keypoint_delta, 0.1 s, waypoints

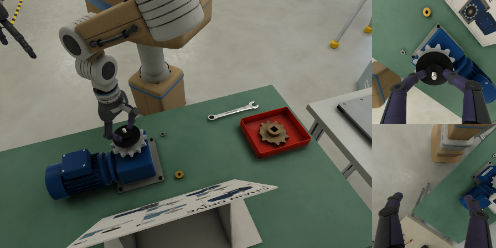R -527 378 630, 0 100 0, 84 0 -55, 126, tips 0 -74 146, 0 74 147. L -215 551 430, 0 100 0, -49 0 -87, 32, tips 0 26 146, 0 -23 146. Base. Camera 718, -4 77 63, 100 6 0

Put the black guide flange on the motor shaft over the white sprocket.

R500500500500500500500500500t500500500i500500500 L500502501508499512493500484t500492498i500510497 B500500500
